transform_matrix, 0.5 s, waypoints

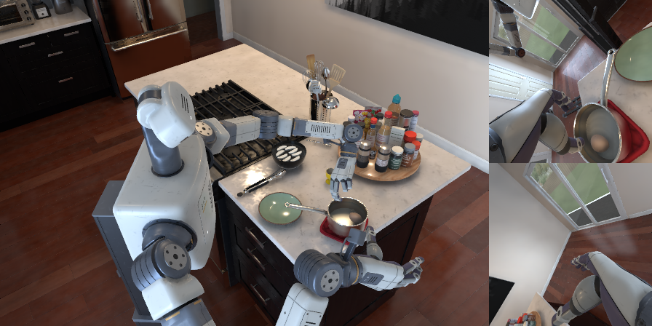R 570 -151 499, 44 86 -26, 81 -50 -29, 96, tips 15 -12 123, 21 106 124, 4 106 125, -13 107 122, -28 104 102. L 558 355 170, 24 -20 -95, 59 81 -2, 62, tips 15 -8 124, 24 -85 125, 6 -85 125, -10 -40 66, -22 -39 60. Base. Camera 323 -692 1192, -9 76 -64, 100 7 -6
right matrix: 0.380 0.815 0.438 0.570 0.087 -0.503 0.860 -0.151 0.921 -0.289 -0.262 0.499; gripper: 0.096; thumb: 0.015 -0.012 0.123; index: 0.021 0.106 0.124; middle: 0.004 0.106 0.125; ring: -0.013 0.107 0.122; little: -0.028 0.104 0.102
left matrix: -0.769 0.593 0.239 0.558 0.560 0.805 -0.195 0.355 -0.309 -0.016 -0.951 0.170; gripper: 0.062; thumb: 0.015 -0.008 0.124; index: 0.024 -0.085 0.125; middle: 0.006 -0.085 0.125; ring: -0.010 -0.040 0.066; little: -0.022 -0.039 0.060
base: 0.000 0.000 0.000

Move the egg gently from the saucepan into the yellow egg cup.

left matrix: -0.603 0.705 0.374 0.590 0.708 0.689 -0.156 0.365 -0.368 0.171 -0.914 0.139; gripper: 0.061; ring: -0.010 -0.040 0.067; little: -0.021 -0.039 0.060
base: 0.000 0.000 -0.001
